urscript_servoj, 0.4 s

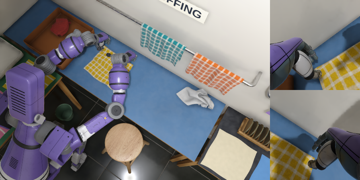R joints 120 29 -63 64 50 -78 37, 747 -200 838, 0 0 -100, 99 -12 0, 34, tips 15 23 124, 21 71 126, 4 72 126, -12 72 121. L joints 127 0 -69 36 55 -66 28, 774 1 837, 2 0 -100, -99 13 -2, 33, tips 15 -23 124, 21 -71 126, 4 -71 126, -13 -72 121. Torso joints 218. Base. Camera 159 -567 2126, 31 17 -93, 49 -87 1
servoj([2.0979, 0.5045, -1.0925, 1.1244, 0.8754, -1.3562, 0.6440]) # right
rq_move(165) # right
set_thumb([0.015, 0.023, 0.124]) # right
set_index([0.021, 0.071, 0.126]) # right
set_middle([0.004, 0.072, 0.126]) # right
set_ring([-0.012, 0.072, 0.121]) # right
servoj([2.2186, -0.0006, -1.2117, 0.6216, 0.9599, -1.1570, 0.4909]) # left
rq_move(167) # left
set_thumb([0.015, -0.023, 0.124]) # left
set_index([0.021, -0.071, 0.126]) # left
set_middle([0.004, -0.071, 0.126]) # left
set_ring([-0.013, -0.072, 0.121]) # left
set_torso([0.218])
set_base([0.000, 0.000, 0.0000])

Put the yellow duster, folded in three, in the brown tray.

servoj([2.0819, 0.4925, -1.1328, 1.0800, 0.8782, -1.2885, 0.6467]) # right
set_thumb([0.015, 0.022, 0.125]) # right
servoj([2.2304, -0.0573, -1.3326, 0.4733, 1.0822, -1.0510, 0.4436]) # left
rq_move(166) # left
set_torso([0.217])
set_base([0.000, 0.000, 0.0003])
